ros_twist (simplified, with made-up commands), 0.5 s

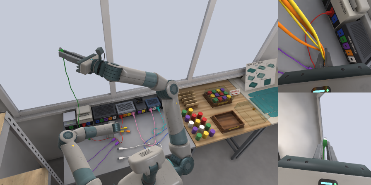R 607 171 878, 78 62 9, 62 -75 -23, 17. L 666 29 34, 54 15 -83, 80 -42 44, 4. Base. Camera -183 212 1348, 61 -35 -71, -47 -88 3

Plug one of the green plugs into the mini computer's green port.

right_twist: {linear: {x: -0.001, y: 0.005, z: -0.009}, angular: {x: 0.00, y: 0.00, z: 0.00}}
right_gripper: {position: 0.000}
left_twist: {linear: {x: 0.000, y: 0.000, z: 0.000}, angular: {x: 0.00, y: 0.00, z: 0.00}}
left_gripper: {position: 0.006}
cmd_vel: {linear: {x: 0.000, y: 0.000}, angular: {z: 0.000}}
